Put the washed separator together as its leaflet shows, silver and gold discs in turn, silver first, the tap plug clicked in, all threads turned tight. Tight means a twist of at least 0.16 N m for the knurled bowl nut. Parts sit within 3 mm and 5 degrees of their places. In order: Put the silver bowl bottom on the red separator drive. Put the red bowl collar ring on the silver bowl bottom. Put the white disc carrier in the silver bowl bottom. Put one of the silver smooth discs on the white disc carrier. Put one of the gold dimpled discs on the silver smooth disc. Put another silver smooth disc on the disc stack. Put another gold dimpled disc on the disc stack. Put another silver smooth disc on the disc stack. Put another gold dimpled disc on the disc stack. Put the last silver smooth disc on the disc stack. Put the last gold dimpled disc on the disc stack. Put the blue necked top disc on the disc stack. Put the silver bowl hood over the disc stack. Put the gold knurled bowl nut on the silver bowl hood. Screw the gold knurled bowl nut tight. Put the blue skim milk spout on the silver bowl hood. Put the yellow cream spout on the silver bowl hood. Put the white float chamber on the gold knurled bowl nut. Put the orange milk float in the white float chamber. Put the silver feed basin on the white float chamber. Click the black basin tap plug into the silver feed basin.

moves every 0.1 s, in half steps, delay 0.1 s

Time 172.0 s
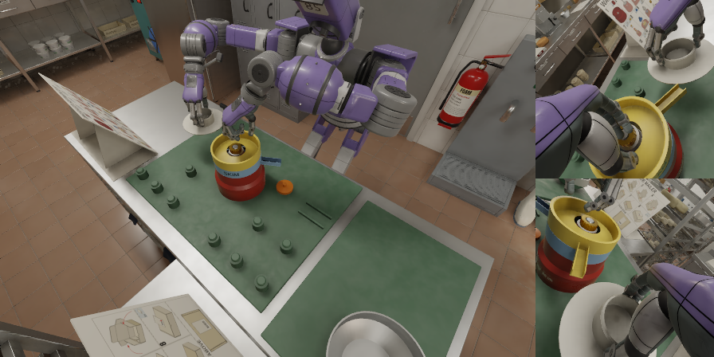C550 R438636439500600499488499401067t515506625i524588626m506588625r490543556e446608535 L481628398512599510597486521026t515473624i524433625m507433625r490460566e568591370

R516448475 L559500478506444511500
R530460457e488476457 L560502477503444510500e566488491
R539472446e486474448 L559506478502446509500e561488494
R546478438e487476440 L560516480500444510500e558494494
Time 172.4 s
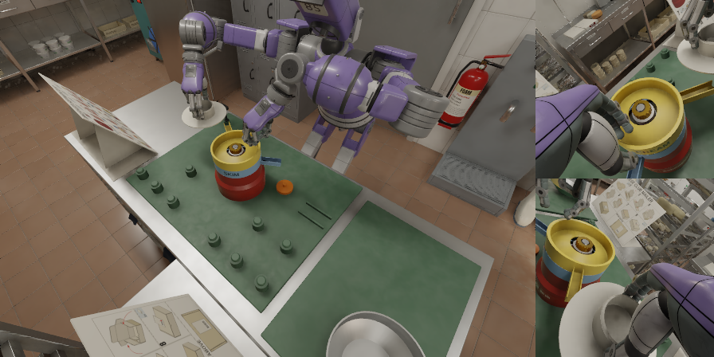C550 R444628431500600499488499401067t515506625i524588626m506588625r490543556e444603527 L493629394499599514582493557026t515473624i524433625m507433625r490460566e582590368

R546482438e489480438 L558524481498446511500
R546490438e492480436 L558538481497444510500
R545494436e495480436 L558544481494444509500
R546498435 L558546481494444509500
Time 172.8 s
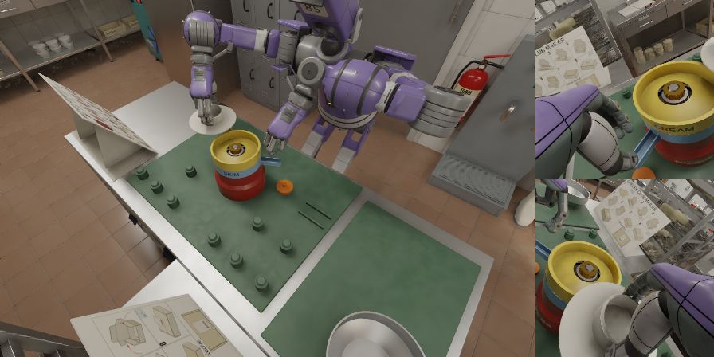C550 R454625419500600499488499401067t515506625i524588626m506588625r490543556e442599513 L505636390486599509554500584026t515473624i524433625m507433625r490460566e590591367

R548500437 L558550481496444511500
R548500437 L549564486496448508500
R546500438 L534578489496452508500
R544502439 L503592498496468505500e450538493
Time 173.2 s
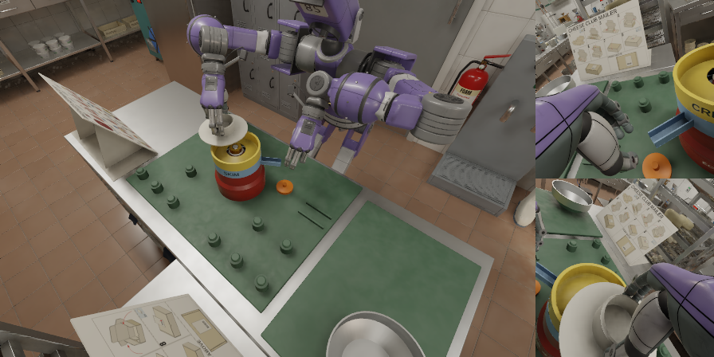C550 R464625405500600499488499401067t515506625i524588626m506588625r490543556e443596499 L515649386478597499519506598026t515473624i524433625m507433625r490460566e589596365

R542504443 L475600504
R530508457e510488457 L466586508500496500500
R518510474 L472566509
R509506488 L484536505
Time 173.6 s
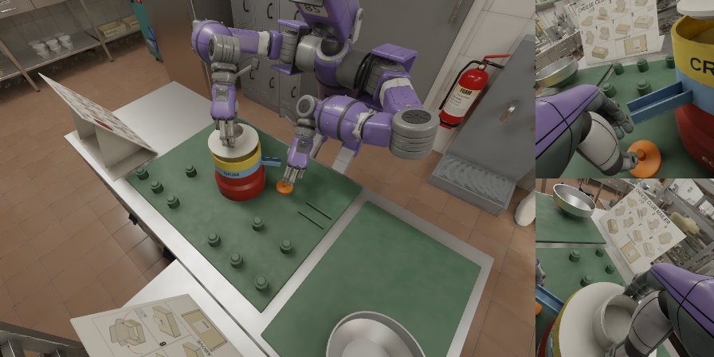C550 R470626396500600499488499401067t515506625i524588626m506588625r490543556e445594489 L509666387477597497512506599026t515473624i524433625m507433625r490460566e578605365

hold
hold
hold
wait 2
R500506500 L500512500
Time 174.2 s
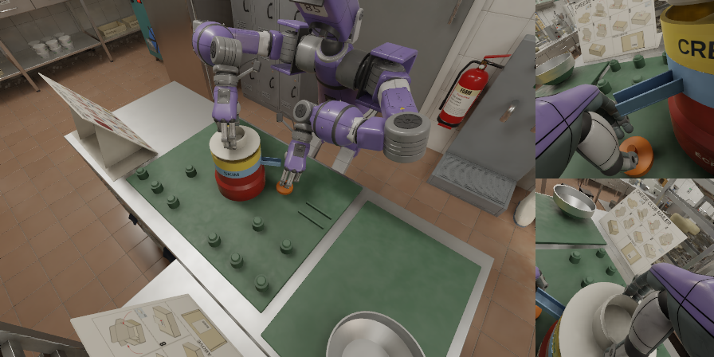C550 R471627396500600499488499401067t515506625i524588626m506588625r490543556e445594489 L509668387477597497512506599026t515473624i524433625m507433625r490460566e577606365

R499514498 L500524500
R499518498 L500528500
R500516500 L500522500
hold
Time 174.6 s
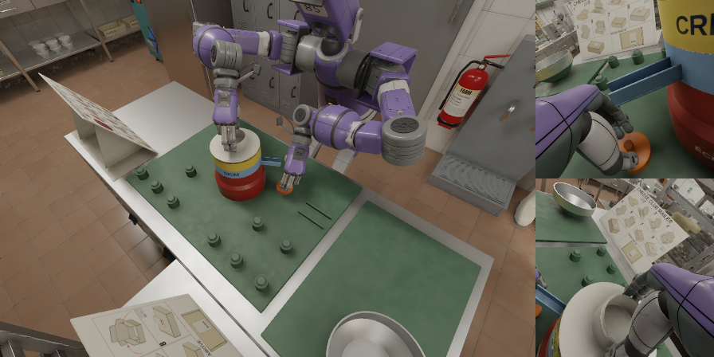C550 R471630395500600499488499401067t515506625i524588626m506588625r490543556e444596489 L509673387477597497512506599026t515473624i524433625m507433625r490460566e577610365

R500502500 L500504500
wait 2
R500502500t501515499i499492500m500492499 L500504500t500499501i500503500m500503500
Rt500505500i500497500m500497500 Lt500497501i500505500m500505500
R500502500t500499500i500501500m500501500 Lt500496500i500505500m500505500
